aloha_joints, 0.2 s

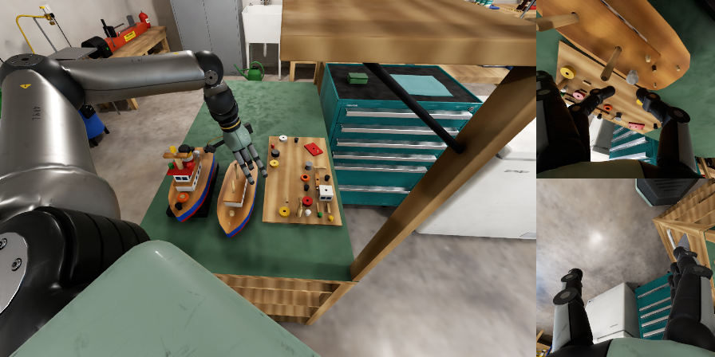R joints 1 130 10 126 -70 38 46, 378 -395 1134, 0 1 -100, 0 100 1, 126, tips 0 -75 145, 23 74 147, 0 74 147, -23 74 147. L joints 114 70 -117 105 -71 12 5, 511 380 973, 13 -20 -97, 52 85 -11, 30, tips 0 25 145, 23 -100 132, 0 -23 147, -23 -100 131. Torso joints 741. Base. Head 33 48. Camera 119 44 1466, 56 36 -75, 54 -84 0
[1.992, 1.223, -2.040, 1.834, -1.242, 0.209, 0.079, 0.24, 0.000, 0.025, 0.145, 0.023, -0.100, 0.132, 0.000, -0.023, 0.147, -0.023, -0.100, 0.131, 0.012, 2.277, 0.168, 2.197, -1.220, 0.655, 0.804, 1.00, 0.000, -0.075, 0.145, 0.023, 0.074, 0.147, 0.000, 0.074, 0.147, -0.023, 0.074, 0.147, 0.741, 0.000, 0.000, 0.000, 0.572, 0.841]

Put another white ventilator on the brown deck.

[1.971, 1.136, -2.043, 1.852, -1.162, 0.180, 0.192, 0.24, 0.000, 0.025, 0.145, 0.023, -0.103, 0.129, 0.000, -0.023, 0.147, -0.023, -0.103, 0.128, 0.010, 2.276, 0.168, 2.196, -1.219, 0.653, 0.804, 1.00, 0.000, -0.075, 0.145, 0.023, 0.074, 0.147, 0.000, 0.074, 0.147, -0.023, 0.074, 0.147, 0.742, 0.000, 0.000, 0.000, 0.572, 0.841]
